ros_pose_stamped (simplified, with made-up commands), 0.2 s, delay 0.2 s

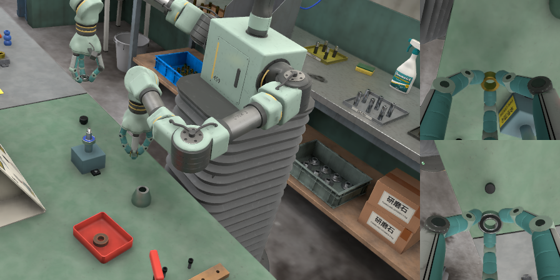R 442 -295 177, 0 0 -100, 81 -58 0, 26, tips 0 -20 146, 19 11 146, -18 10 146. L 394 -9 63, 0 0 -100, 50 87 0, 18, tips 0 17 146, 14 -8 146, -15 -9 146. Base. Camera 942 969 874, -54 -64 -54, -82 55 18
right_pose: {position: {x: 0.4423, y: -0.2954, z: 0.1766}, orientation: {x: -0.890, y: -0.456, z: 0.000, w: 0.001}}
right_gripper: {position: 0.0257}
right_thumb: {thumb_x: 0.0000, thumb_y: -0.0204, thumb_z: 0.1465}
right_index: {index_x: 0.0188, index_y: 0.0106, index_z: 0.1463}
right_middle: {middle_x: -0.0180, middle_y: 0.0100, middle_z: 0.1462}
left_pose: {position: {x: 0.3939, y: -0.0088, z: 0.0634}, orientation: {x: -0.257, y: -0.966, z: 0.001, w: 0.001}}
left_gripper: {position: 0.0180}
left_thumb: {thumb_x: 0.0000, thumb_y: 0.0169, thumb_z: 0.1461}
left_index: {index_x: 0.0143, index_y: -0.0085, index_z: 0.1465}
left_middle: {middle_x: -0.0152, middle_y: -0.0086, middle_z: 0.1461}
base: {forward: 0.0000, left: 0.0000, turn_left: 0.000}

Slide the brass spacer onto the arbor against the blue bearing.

right_pose: {position: {x: 0.4423, y: -0.2956, z: 0.1766}, orientation: {x: -0.890, y: -0.456, z: 0.000, w: 0.001}}
right_gripper: {position: 0.0110}
right_thumb: {thumb_x: -0.0010, thumb_y: 0.0009, thumb_z: 0.1358}
right_index: {index_x: -0.0036, index_y: -0.0042, index_z: 0.1331}
right_middle: {middle_x: 0.0060, middle_y: -0.0066, middle_z: 0.1294}
left_pose: {position: {x: 0.4522, y: -0.0403, z: 0.1496}, orientation: {x: -0.258, y: -0.966, z: 0.001, w: 0.002}}
left_gripper: {position: 0.0035}
left_thumb: {thumb_x: 0.0000, thumb_y: 0.0016, thumb_z: 0.1383}
left_index: {index_x: -0.0051, index_y: 0.0032, index_z: 0.1345}
left_middle: {middle_x: 0.0031, middle_y: 0.0017, middle_z: 0.1354}
base: {forward: -0.0001, left: 0.0001, turn_left: 0.000}
